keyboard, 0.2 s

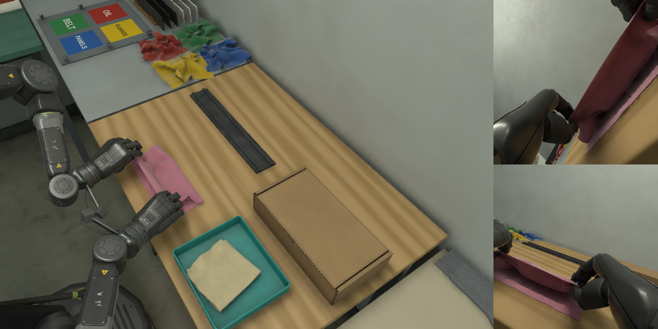R -205 800 561, 11 73 67, 66 -56 50, 0, tips 16 47 121, 21 56 125, 4 55 124, -13 52 122, -28 54 110. L -313 800 726, 31 61 73, -65 69 -30, 0, tips 9 -49 120, 18 -53 125, 4 -57 126, -13 -48 122, -27 -51 109. Base. Camera 841, 0 76 65, 100 0 0

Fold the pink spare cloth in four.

R> d4 r6 w3 k1 j1 L> d4 r5 w2 k1
